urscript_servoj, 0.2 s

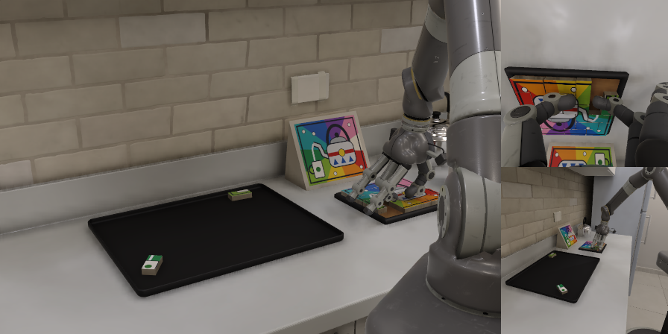R joints 62 35 2 98 -7 49 -142, 373 -507 36, 12 -4 -99, 42 91 2, 26, tips 0 -26 158, 30 122 159, 0 23 161, -30 124 157. Torso joints 771. Base. Camera -93 733 562, 55 -76 -33, -81 -58 -1
servoj([1.0905, 0.6135, 0.0407, 1.7083, -0.1232, 0.8489, -2.4829])
rq_move(211)
set_thumb([0.000, -0.026, 0.158])
set_index([0.030, 0.122, 0.159])
set_middle([0.000, 0.023, 0.161])
set_ring([-0.030, 0.124, 0.157])
set_torso([0.771])
set_base([0.000, 0.000, 0.0000])

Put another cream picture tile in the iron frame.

servoj([1.0581, 0.5739, 0.0359, 1.7411, -0.1250, 0.8519, -2.4360])
set_thumb([0.000, -0.027, 0.158])
set_index([0.030, 0.125, 0.156])
set_middle([0.000, 0.024, 0.160])
set_base([0.000, 0.000, -0.0005])
